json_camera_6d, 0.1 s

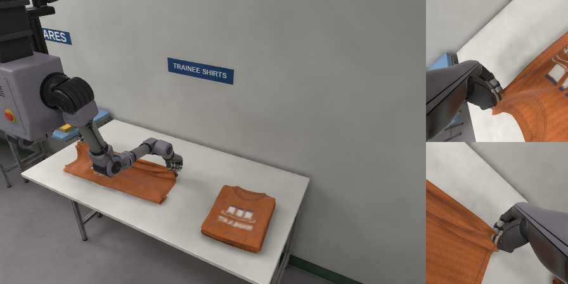R -228 158 1683, -5 88 47, 37 -42 83, 0, tips 16 44 121, 22 59 125, 5 58 125, -11 53 122, -30 54 109. L -784 -2 1840, -15 94 31, -44 22 -87, 0, tips 15 -43 122, 21 -58 125, 5 -57 125, -11 -53 122, -29 -53 109. Base. Camera 1900, 2 -85 -53
{"right": {"position": [-0.228, 0.158, 1.683], "rotation": [-0.926, -0.216, 0.308, 0.373, -0.416, 0.829], "gripper": 0.000, "thumb": [0.016, 0.044, 0.121], "index": [0.022, 0.059, 0.125], "middle": [0.005, 0.058, 0.125], "ring": [-0.011, 0.053, 0.122], "little": [-0.030, 0.054, 0.109]}, "left": {"position": [-0.784, -0.002, 1.840], "rotation": [0.887, 0.262, -0.379, -0.437, 0.216, -0.873], "gripper": 0.000, "thumb": [0.015, -0.043, 0.122], "index": [0.021, -0.058, 0.125], "middle": [0.005, -0.057, 0.125], "ring": [-0.011, -0.053, 0.122], "little": [-0.029, -0.053, 0.109]}, "base": [0.000, 0.000, 0.000]}

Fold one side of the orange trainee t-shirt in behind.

{"right": {"position": [-0.232, 0.150, 1.661], "rotation": [-0.923, -0.221, 0.314, 0.378, -0.380, 0.844], "gripper": 0.000, "thumb": [0.018, 0.063, 0.112], "index": [0.021, 0.043, 0.119], "middle": [0.005, 0.050, 0.121], "ring": [-0.011, 0.053, 0.122], "little": [-0.030, 0.054, 0.109]}, "left": {"position": [-0.790, -0.007, 1.823], "rotation": [0.888, 0.260, -0.378, -0.433, 0.203, -0.878], "gripper": 0.000, "thumb": [0.019, -0.067, 0.110], "index": [0.020, -0.041, 0.118], "middle": [0.005, -0.048, 0.121], "ring": [-0.011, -0.052, 0.122], "little": [-0.030, -0.053, 0.109]}, "base": [0.000, 0.000, 0.000]}
